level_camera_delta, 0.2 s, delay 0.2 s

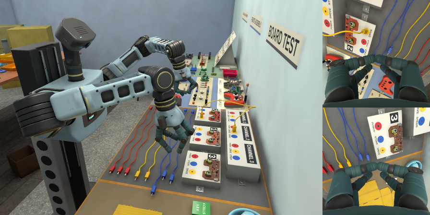R 41 406 584, 22 97 -3, 88 -22 -43, 0, tips 19 -4 109, 19 8 109, -19 17 131, -19 -17 131. L 115 407 1013, 25 97 1, -96 25 -8, 0, tips 19 4 109, 19 -8 109, -19 -17 131, -19 17 131. Base. Camera 539, -1 43 90, 100 1 0

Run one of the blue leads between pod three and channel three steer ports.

R456532460480484522500t500501498i500497498m500500500r500500500 L487531512525518511501t500499499i500503499m500500500r500500500 B500500500
